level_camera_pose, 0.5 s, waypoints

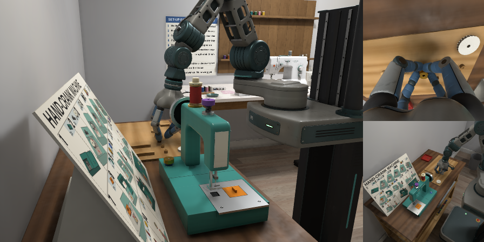R -56 290 906, -17 98 -2, -58 -12 -80, 21, tips 0 -12 153, 9 0 151, 0 28 158, -26 0 158. Base. Camera 324, 0 26 97, 100 0 0
R486572477483598498442488420021t500500500i500500500m500500500r500500500 B500500500

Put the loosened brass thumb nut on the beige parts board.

R486573477483598498442488420007t500502499i497500498m500478491r522500490
